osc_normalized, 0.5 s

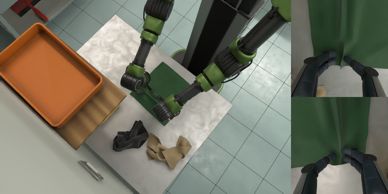R 414 -95 837, 2 0 -100, 100 -6 2, 17, tips 0 -18 145, 12 17 146, -12 16 146. L 424 99 837, 2 0 -100, -100 6 -2, 17, tips 0 19 145, 12 -15 146, -12 -16 146. Base. Camera 729 210 2141, -21 -19 -96, -66 75 0

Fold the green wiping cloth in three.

[0.000, 0.000, 0.000, 0.000, 0.000, 0.000, 0.98, 0.000, 0.049, 0.002, 0.000, -0.038, 0.005, 0.000, -0.048, 0.003, 0.000, 0.000, 0.000, 0.000, 0.000, 0.000, 0.97, 0.000, -0.038, 0.003, 0.000, 0.044, 0.002, 0.000, 0.039, 0.002, 0.000, 0.000, 0.000]
